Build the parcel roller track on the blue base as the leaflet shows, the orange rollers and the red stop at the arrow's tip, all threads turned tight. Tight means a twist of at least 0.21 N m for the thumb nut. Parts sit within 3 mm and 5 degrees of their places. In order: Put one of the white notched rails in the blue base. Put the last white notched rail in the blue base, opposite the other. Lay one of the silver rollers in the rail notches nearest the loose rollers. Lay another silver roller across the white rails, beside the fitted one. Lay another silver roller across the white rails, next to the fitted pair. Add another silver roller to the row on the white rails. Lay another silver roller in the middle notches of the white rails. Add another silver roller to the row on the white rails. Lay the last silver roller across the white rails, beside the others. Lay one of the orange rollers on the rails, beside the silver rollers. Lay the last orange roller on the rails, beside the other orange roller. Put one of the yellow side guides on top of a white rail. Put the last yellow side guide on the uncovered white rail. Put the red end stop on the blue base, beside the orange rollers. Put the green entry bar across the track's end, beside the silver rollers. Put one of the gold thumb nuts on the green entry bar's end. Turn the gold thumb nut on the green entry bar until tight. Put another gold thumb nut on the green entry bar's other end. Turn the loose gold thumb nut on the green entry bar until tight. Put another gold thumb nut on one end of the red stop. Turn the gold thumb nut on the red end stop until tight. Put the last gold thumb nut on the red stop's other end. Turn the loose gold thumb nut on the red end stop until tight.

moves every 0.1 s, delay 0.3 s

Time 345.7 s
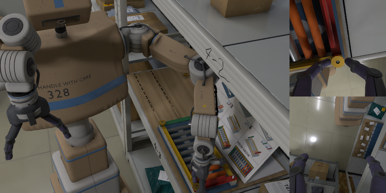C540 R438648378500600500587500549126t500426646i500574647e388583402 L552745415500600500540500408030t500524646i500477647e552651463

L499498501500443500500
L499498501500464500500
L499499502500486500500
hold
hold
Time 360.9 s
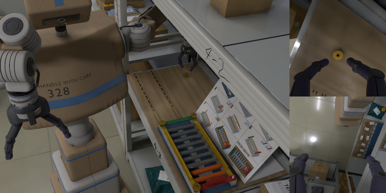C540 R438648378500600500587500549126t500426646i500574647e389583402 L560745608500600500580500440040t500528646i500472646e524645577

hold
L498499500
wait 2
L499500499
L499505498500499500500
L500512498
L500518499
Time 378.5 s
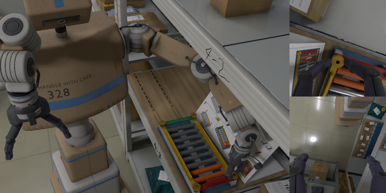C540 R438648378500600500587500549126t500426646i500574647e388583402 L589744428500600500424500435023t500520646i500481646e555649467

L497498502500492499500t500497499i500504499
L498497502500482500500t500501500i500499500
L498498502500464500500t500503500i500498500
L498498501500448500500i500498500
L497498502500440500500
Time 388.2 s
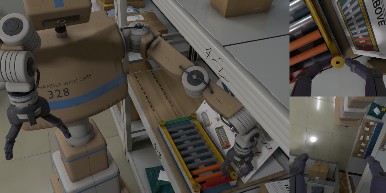C540 R438648378500600500587500549126t500426646i500574647e388583402 L589744428500600500600500496031t500524646i500477646e547658459

L497498502500517500500t500490497i500515495
L497497503500535500500t500498499i500504499
L498497502499551500500t500489496i500516494
L498497502499560500500t500481493i500527488
L498497502500561499500t500478491i500533484
L497497503500561500500
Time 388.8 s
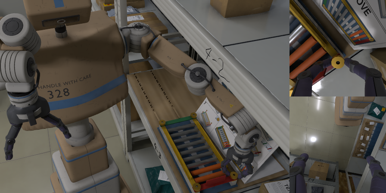C540 R438648378500600500587500549126t500426646i500574647e388583402 L589744428500600500587500451025t500521645i500480646e551655463

L497497502500561500500t500480492i500530486e500497501
L498497502500560500500t500481493i500527488
L497497502500561500500t500482493i500525489e498501499
L497497502500562500500t500484494i500523490e497503498
L498497502500557500500t500485494i500521491
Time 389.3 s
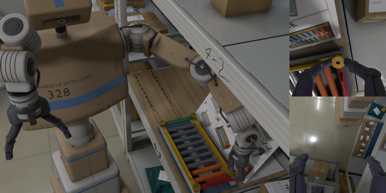C540 R438648378500600500587500549126t500426646i500574647e388583402 L589744428500600500494500400022t500520645i500482646e554650466

L497497502500535500500t500486495i500520492
L497497503500514500500i500519492
Lt500487496i500519493
Li500518493
L497498502500500500500
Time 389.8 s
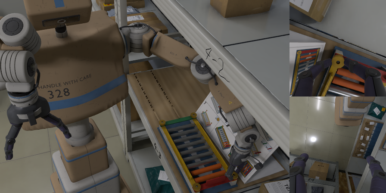C540 R438648378500600500587500549126t500426646i500574647e388583402 L589744428500600500426500433023t500521645i500481646e555649467

hold
hold
hold
L497498502500492500500t500489496i500515494
L497497502500482500500t500495499i500506498
L497497502500463500500t500501500i500499500
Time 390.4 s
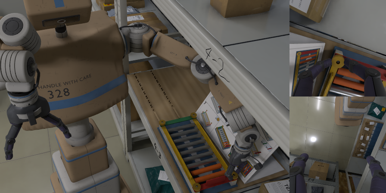C540 R438648378500600500587500549126t500426646i500574647e388583402 L589744428500600500425500434023t500521646i500481646e555649467

L498498502500447500500t500503500i500497500
L498498502500440500500
L497498502500439500500
L497498502500438500500
L497498502501438500500i500499500
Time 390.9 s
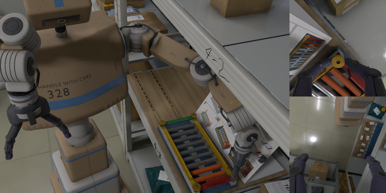C540 R438648378500600500587500549126t500426646i500574647e388583402 L590744428500600500485500401029t500524646i500478646e553653465

L496498502501438500500
L496497502500439499500i500499500e490507491
L497497502500439499500e497502498
L497498503500444500500
L496498502500464500500i500499500
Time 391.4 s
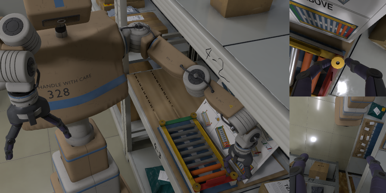C540 R438648378500600500587500549126t500426646i500574647e388583402 L590744428500600500583500445030t500524646i500477646e547658460

L497498503500485500500
hold
L497497502
hold
L497498502500502500500t500496500i500504500
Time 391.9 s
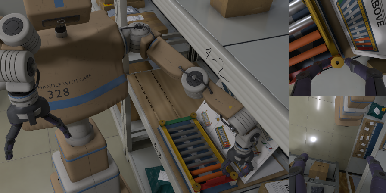C540 R438648378500600500587500549126t500426646i500574647e388583402 L590744428500600500600500497031t500524646i500476646e547659459

L497498502500508500500
L497498503500516500500t500499500i500501500
L497497502500534499500t500492497i500513496
L497497502500552499500t500483493i500526489
L497497502499560500500t500479490i500531485
L497497503500561500500t500482492i500528487
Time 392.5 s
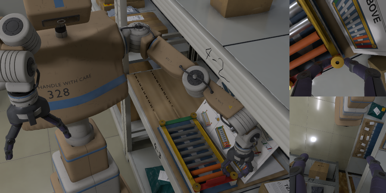C540 R438648378500600500587500549126t500426646i500574647e388583402 L590744428500600501598500479028t500522646i500478646e549657461

L497497502500561500500t500482493i500526488
L497497502500562500500t500483494i500525490e500496500
L497497502500562500500i500524490e498501498
L497498502500561500500t500484494i500523491
L498498502500561500500t500485495i500521492e499499498
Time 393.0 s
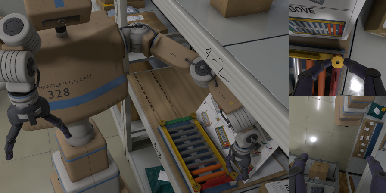C540 R438648378500600500587500549126t500426646i500574647e388583402 L589744428500600500527500404022t500519645i500481645e554651466

L498497502500557500500t500487496i500519493
L498498502500538500500t500488496i500517494
Lt500489496i500515494
L497498502500502500500t500491497i500513495
Lt500492497i500511496
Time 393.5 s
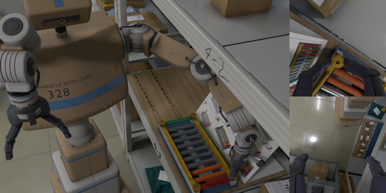C540 R438648378500600500587500549126t500426646i500574647e388583402 L589744428500600500429500429022t500520646i500481646e555649467

hold
L498498502500499500500t500495498i500508497
L498498502500493500500t500498499i500503499
L497498502500483500500t500501500i500499500
L497498502500465499500t500502500i500497500
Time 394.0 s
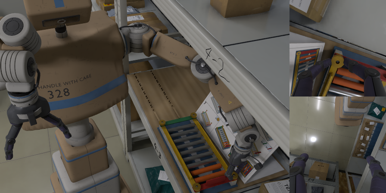C540 R438648378500600500587500549126t500426646i500574647e388583402 L589744428500600500426500433023t500520646i500480646e555649467

L498498502500448499500t500502500e492516493
L498498501500441500500
L497499502500440501500
L497498501500439500500
L497498502501439500500t500501500i500499500
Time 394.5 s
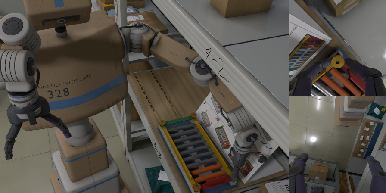C540 R438648378500600500587500549126t500426646i500574647e388583402 L589744428500600500486500401029t500523646i500477646e553654465

L496498503501438500500
L496497502500438499500e494504494
L496498502500438499500e499501499
L497498503500443500500e501500501
L497497503500463500500
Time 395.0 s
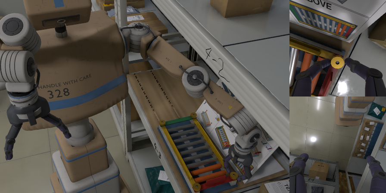C540 R438648378500600500587500549126t500426646i500574647e388583402 L589744428500600500583500444031t500524646i500476646e547658459

L497497503500486500500
hold
L497498502
hold
hold
